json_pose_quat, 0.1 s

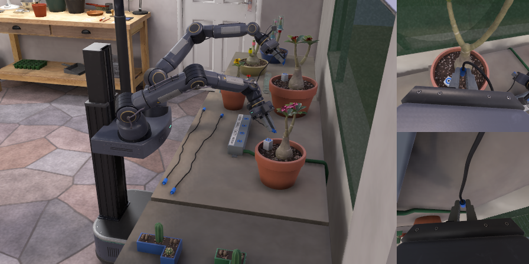R 703 -21 56, 56 -37 -74, 66 74 14, 13. L 716 337 282, 75 -27 -60, -34 -94 0, 13. Base. Camera 749 -1790 933, -20 87 -46, 98 22 0
{"right": {"position": [0.703, -0.021, 0.056], "rotation": [0.353, 0.355, 0.863, -0.066], "gripper": 0.013}, "left": {"position": [0.716, 0.337, 0.282], "rotation": [0.077, 0.882, -0.155, 0.438], "gripper": 0.013}, "base": [0.000, 0.000, 0.000]}

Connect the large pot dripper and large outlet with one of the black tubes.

{"right": {"position": [0.692, -0.017, 0.059], "rotation": [0.339, 0.423, 0.840, -0.022], "gripper": 0.000}, "left": {"gripper": 0.000}}
